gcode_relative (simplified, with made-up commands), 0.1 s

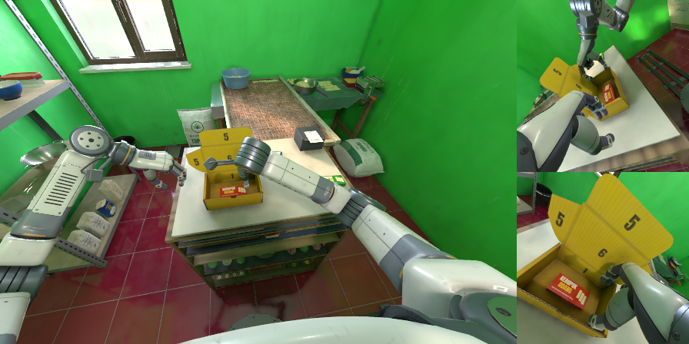R 546 -24 118, 4 0 -100, 100 3 4, 66, tips 14 6 125, 24 87 125, 7 88 126, -10 42 64, -22 40 59. L 531 212 141, 2 -10 -99, -16 98 -10, 36, tips 15 -21 124, 23 -72 125, 6 -73 125, -10 -40 66, -21 -39 60. Base. Head -9 46. Camera 130 -11 571, 69 -10 -72, -15 -99 0

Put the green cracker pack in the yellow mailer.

T1 G91 G1 X-1.5 Y-24.4 Z1.4 A0.0 B0.0 C0.0 S66.6
T2 G91 G1 X0.0 Y0.0 Z0.0 A0.0 B0.0 C0.0 S35.8
